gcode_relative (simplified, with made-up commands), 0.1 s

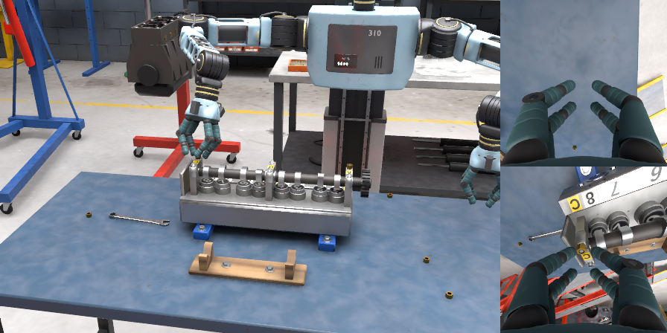R 524 -394 992, 39 -13 -91, 31 95 0, 20, tips 19 -18 131, 19 18 131, -19 17 131, -19 -18 131. L 475 314 900, 1 0 -100, 23 97 0, 22, tips 19 19 131, 19 -19 131, -19 -19 131, -19 18 131. Base. Camera 1728 -16 1516, -89 -18 -41, -19 98 -1

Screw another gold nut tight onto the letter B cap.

T1 G91 G1 X-4.1 Y9.4 Z3.4 A0.0 B0.5 C3.7 S21.5
T2 G91 G1 X0.0 Y0.0 Z0.0 A0.0 B0.0 C0.0 S22.0
